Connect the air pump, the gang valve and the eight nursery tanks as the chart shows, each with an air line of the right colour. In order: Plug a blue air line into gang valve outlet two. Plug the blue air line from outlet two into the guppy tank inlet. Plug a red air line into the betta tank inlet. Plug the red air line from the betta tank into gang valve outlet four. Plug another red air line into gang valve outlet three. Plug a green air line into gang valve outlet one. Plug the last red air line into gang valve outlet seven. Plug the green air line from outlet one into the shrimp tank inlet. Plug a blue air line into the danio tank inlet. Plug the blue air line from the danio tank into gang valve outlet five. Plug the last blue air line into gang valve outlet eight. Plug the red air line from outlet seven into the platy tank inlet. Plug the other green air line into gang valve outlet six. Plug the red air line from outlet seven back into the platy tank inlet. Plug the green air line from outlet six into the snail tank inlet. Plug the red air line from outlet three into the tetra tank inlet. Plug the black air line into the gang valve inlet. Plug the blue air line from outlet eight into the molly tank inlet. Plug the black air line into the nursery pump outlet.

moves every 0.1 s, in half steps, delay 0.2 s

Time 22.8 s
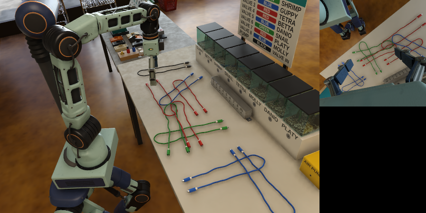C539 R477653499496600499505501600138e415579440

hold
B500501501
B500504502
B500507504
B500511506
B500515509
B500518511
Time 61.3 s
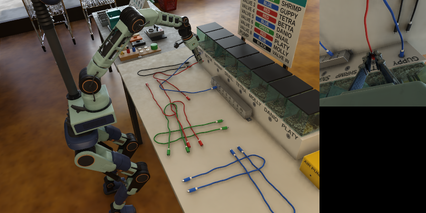C539 R542703608537592512469500595014e458605542

hold
hold
hold
R500500500
hold
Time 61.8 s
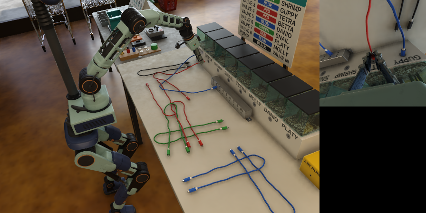C539 R543703608537592512469500595014e459607542

hold
R502500499
R506502498
R509504496
R510504497
R510502497499498498500
R509502499
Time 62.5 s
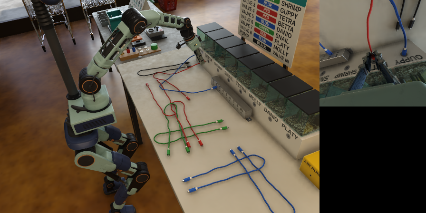C539 R544704608537592512469500595014e460607542

R509502499
R510502500
R510500503
R511500505
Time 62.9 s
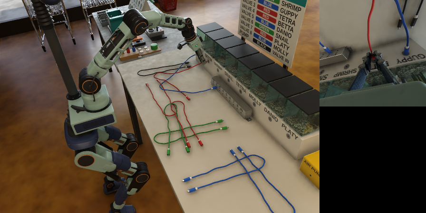C539 R546704607538592512468500595014e461608542

R511500505
R513498505
R516498506
R519498506
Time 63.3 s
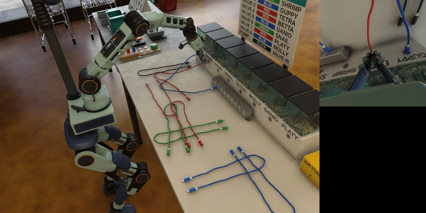C539 R548704608537592512468501595014e462610543

R520498508502500496500
R523498508
R520496508
R524496510
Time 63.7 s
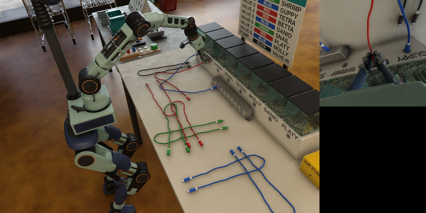C539 R549704608536593511469500595014e463612544

R530496511
R501502502502500496500
R497502500
hold
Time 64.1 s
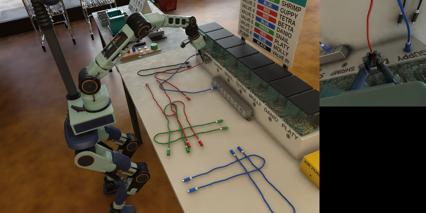C539 R550704609535593511469500595014e464614545

hold
hold
hold
R500498500500498497500
R500498500500498497510
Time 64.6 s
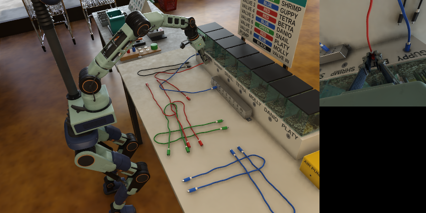C539 R550704609537592512469500595014e463612544

R500498500500500500509
hold
hold
R497496500
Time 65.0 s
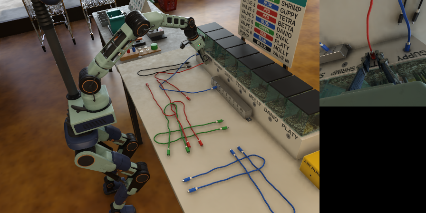C539 R550704608538592512469500595023e463611544

R489482495
R479466488500502500508
R462460463500518500500
R449464436501536502500
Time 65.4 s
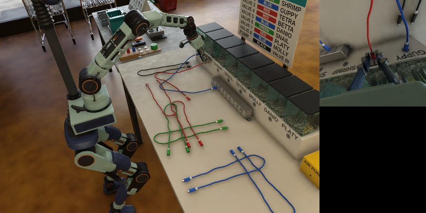C539 R548701608538592512469500595023e462610543

R446478421501548502500
R453496413500554503500
R457504415499560506500
R461504417499562506500
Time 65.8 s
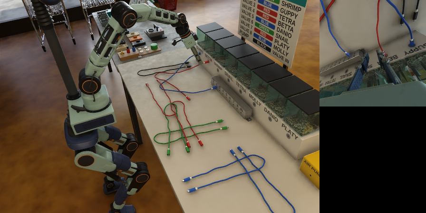C539 R538695594540592502496499600031e450598540

R460504420500562503500e476484497
R462508422500562503500
R462512419501562504500
R463520421501562504500
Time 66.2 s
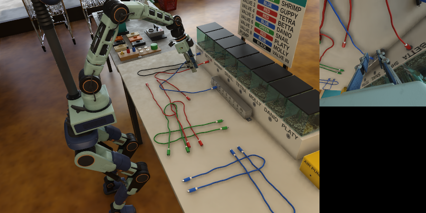C539 R529696577535593486540499592031e442592540

R464532422501560502500
R464546425501558502500
R468560432501550502500
R475572444500542503500
